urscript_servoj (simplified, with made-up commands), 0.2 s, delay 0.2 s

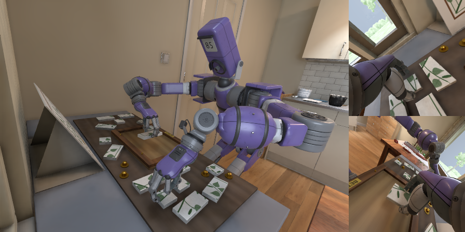R joints 118 32 -75 84 117 -71 -55, 536 -11 85, -3 13 -99, -20 97 14, 45, tips 15 16 124, 24 76 125, 6 76 125, -10 43 56. L joints 122 60 -88 101 58 -66 56, 619 284 43, 0 0 -100, -99 -15 0, 56, tips 15 -11 124, 24 -82 126, 6 -83 125, -10 -40 66. Torso joints 258. Base. Camera 838 597 383, -54 -79 -30, -84 54 11
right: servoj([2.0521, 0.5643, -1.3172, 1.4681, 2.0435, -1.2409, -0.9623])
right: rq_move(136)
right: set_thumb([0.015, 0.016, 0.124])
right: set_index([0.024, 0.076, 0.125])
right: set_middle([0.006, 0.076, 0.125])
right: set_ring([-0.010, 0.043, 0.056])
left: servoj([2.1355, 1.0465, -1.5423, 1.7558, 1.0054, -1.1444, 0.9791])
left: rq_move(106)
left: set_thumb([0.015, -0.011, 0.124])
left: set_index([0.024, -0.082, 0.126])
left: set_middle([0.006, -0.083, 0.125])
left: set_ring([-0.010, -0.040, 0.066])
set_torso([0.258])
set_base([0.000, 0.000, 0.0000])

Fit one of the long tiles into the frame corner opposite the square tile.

right: servoj([2.0316, 0.4267, -1.3475, 1.4419, 1.9809, -1.0987, -0.8603])
right: rq_move(175)
right: set_thumb([0.016, 0.028, 0.123])
right: set_index([0.023, 0.071, 0.124])
right: set_middle([0.006, 0.070, 0.124])
right: set_ring([-0.011, 0.042, 0.056])
left: servoj([2.1377, 1.0473, -1.5412, 1.7577, 1.0067, -1.1466, 0.9789])
left: set_ring([-0.010, -0.040, 0.067])
set_torso([0.257])
